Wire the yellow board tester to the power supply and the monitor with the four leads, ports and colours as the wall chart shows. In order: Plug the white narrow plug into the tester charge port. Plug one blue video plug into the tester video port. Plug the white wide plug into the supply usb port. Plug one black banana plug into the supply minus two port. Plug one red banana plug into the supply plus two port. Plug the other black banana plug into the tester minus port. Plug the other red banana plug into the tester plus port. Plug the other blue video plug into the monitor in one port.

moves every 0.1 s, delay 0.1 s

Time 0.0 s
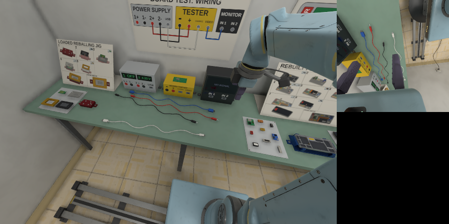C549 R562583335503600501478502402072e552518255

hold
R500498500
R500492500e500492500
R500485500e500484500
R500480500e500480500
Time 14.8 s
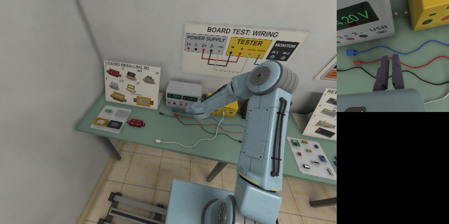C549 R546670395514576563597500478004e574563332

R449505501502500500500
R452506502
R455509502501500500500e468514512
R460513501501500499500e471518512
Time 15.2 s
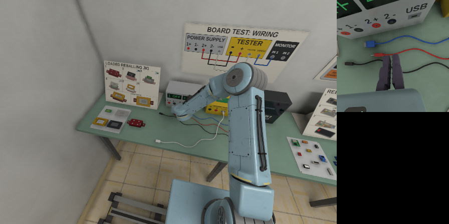C549 R525673396515575565597500477004e558568338

R473521501502500499500
R488526501
R497518500
hold
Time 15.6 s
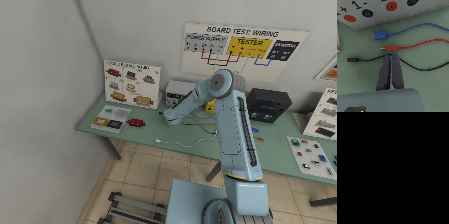C549 R517681396516574566597500477004e551577342

hold
hold
hold
hold
R502501509
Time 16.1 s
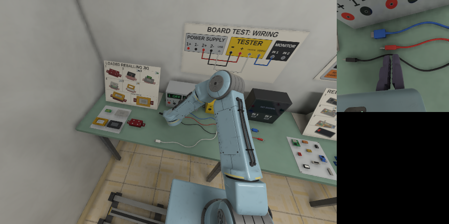C549 R517681396515574566597500477004e551577343

R504503518
R505504520500501500500
R504504518
R503506514501500500500
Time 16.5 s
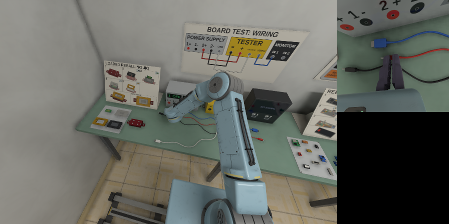C549 R519683404516573566597500477004e552580344

R502509509
R501508504
R500507500e503508503
R498505491
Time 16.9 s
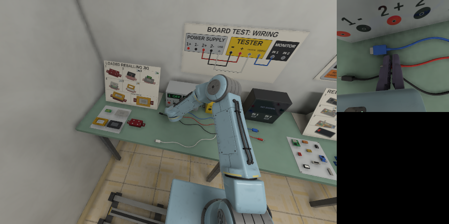C549 R519686406516573566597500477004e553584346

R496502482
R494501476
R495501477
R495501477
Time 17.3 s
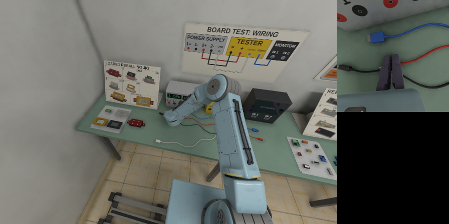C549 R517687398516573566597500477004e551582345

R495499480
R498492495
R502485512501500500500
R502488527502500500500e505500500
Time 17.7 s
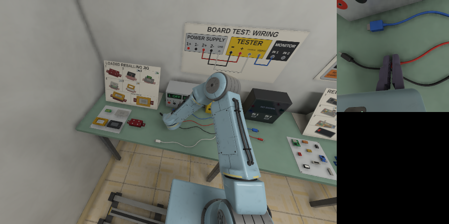C549 R517683395516573567597500477004e550578343

R500495535503500499500e502511505
R500500539504500499500
R500501537504500499500
R500503531504500500500
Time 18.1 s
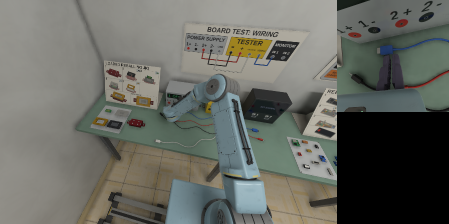C549 R517682411517569570597500477004e550584346

R499507524503500500500
R500509514
R499510504
R499506493
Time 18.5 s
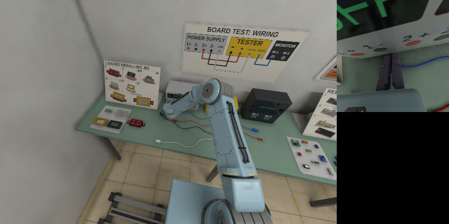C549 R517686418517567572597500477004e548589347

R497503485
R496501481
R496502481e499497499
R496502481
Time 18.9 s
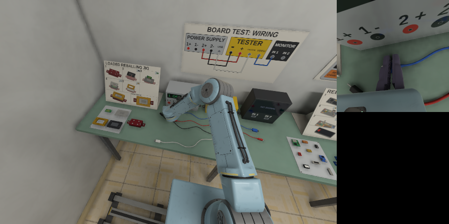C549 R515686411517567573597501477004e548587347

R496501482499499500504
R497493488499497500500
R499485496499493500507
R501485501499488500500
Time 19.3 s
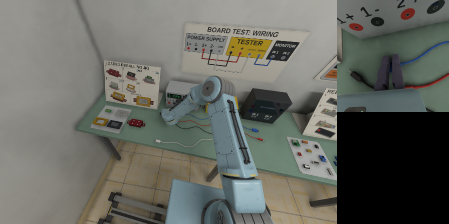C549 R514683406513567573598500482013e549582345

R502491500499484500507
R502495500499482500500
R502496500499481499506
R502497500499482499500e527499498
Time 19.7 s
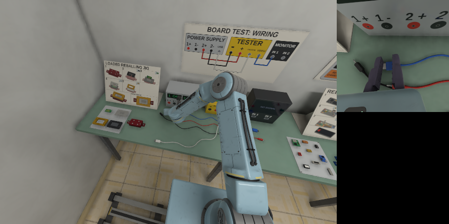C549 R515680406495568573600499508025e558579343

R502498500498482500505
R503498500498482500500
R502499500499481500503e533507498
R503499499499481500500e538512498
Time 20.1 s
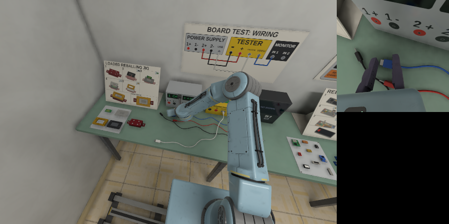C549 R515679406476570567594499535033e570580343

R504500499498482500500e534513497
R502501499499482499500e528512497
R502503499499482499503e524511497
R503503499499482499500e520510497
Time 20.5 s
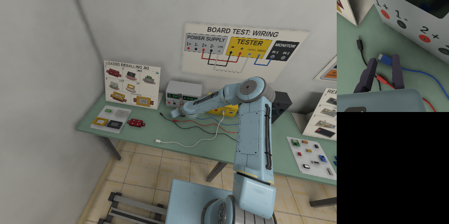C549 R517680405459572556580499560036e583585341

R503503498499482499500
R503504498499481499500
R503504498498482499500
R503505498498482499500e495500502
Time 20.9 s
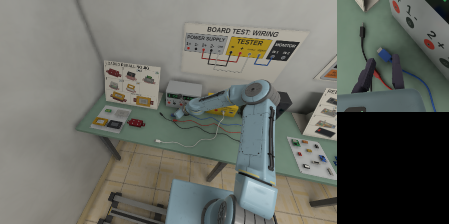C549 R518681404446574541561500579036e586586341

R503505498499482499500e489497503
R504505498499482499500e484496504
R503504498499483499500e482498505
R502503499499489500500e488499503
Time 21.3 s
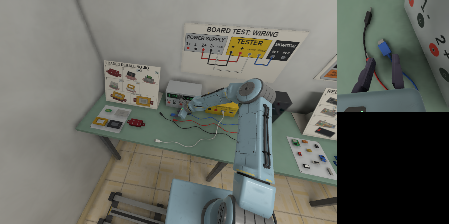C549 R520683403438575525537500593036e580586342

hold
R500501499500500500500
hold
hold
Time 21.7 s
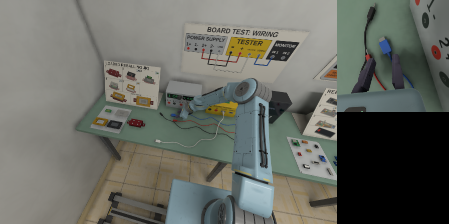C549 R520684403438575523534500594036e579586343

R492502504500496500497
R485504507500493500500
R484506507500493499500
R488507504500495500500
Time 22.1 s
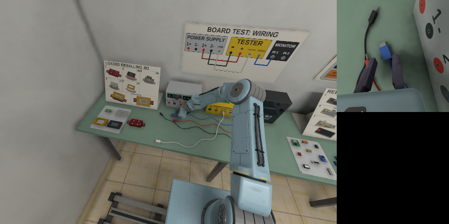C549 R515685405436575517527500596033e573588345

R491507502
R494508501500500500494
R496505499
R498503498500500500495
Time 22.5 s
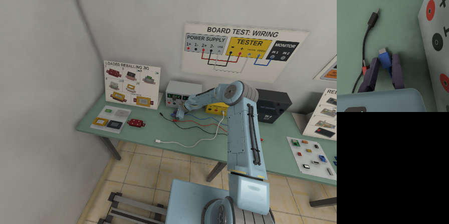C549 R512688405436575516525500597027e571591346

R500502497
R500502497
hold
hold
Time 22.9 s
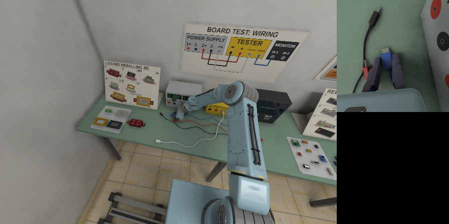C549 R512689405436575516525500597022e572592346

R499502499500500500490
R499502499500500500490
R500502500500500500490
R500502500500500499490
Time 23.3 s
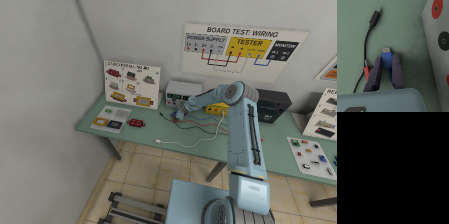C549 R512689404435575516525500597020e572592346

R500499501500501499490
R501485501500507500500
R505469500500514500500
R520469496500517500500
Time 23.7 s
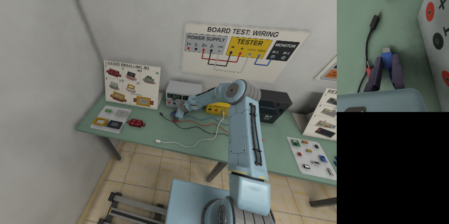C549 R513682404438575523535500594020e573585344

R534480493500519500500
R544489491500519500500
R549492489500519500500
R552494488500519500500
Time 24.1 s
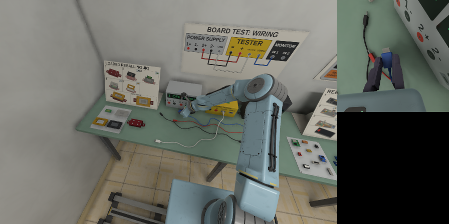C549 R530676401447575540560500580020e590578335

R552495488500519500500
R551496488500519500500
R550497488500518500500e545508471
R551498488500519500500e539507471
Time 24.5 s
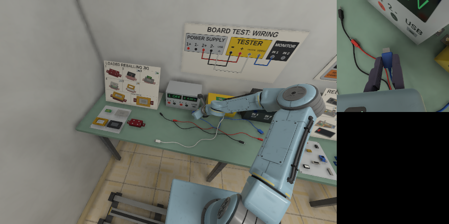C549 R553674395461575553581500559020e613580322

R550499488500519500500
R550500488500519500500
R549501488500519500500
R550501488500519500500
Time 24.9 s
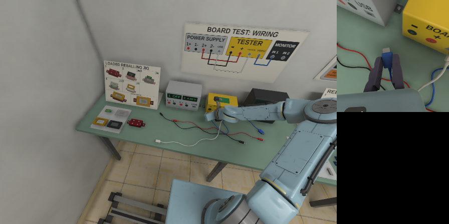C549 R575673389478575562594500533020e627583309

R549502488500519500500
R550503487500519500500
R549503488500519500500e519508475
R547504491500519500500
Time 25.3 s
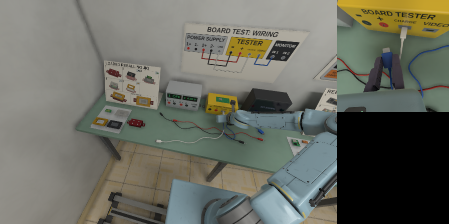C549 R597674384496575566600501505020e636586298

R541506497500518499500
R529509508500517499500
R517511517500515500500
R507507514500509500500
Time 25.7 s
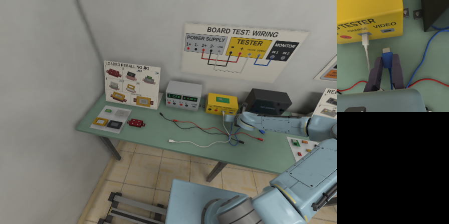C549 R610678386513575565598500479020e637590298

R501502505
hold
hold
hold
